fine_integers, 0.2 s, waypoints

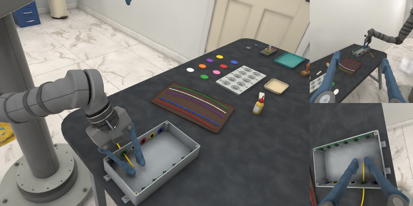R 587 -372 790, 48 -9 -87, -63 -73 -26, 18. L 505 268 1058, 16 -98 -14, -94 -10 -34, 124. Camera 652 -747 1308, -5 78 -62, 99 11 6
58745,-37158,79044,-27367,11066,-7506,1784,50531,26760,105826,12575,-15193,14740,12400

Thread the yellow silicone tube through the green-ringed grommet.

57798,-37096,81844,-27366,11060,-7508,1784,50528,26760,105825,12575,-15194,14740,12400
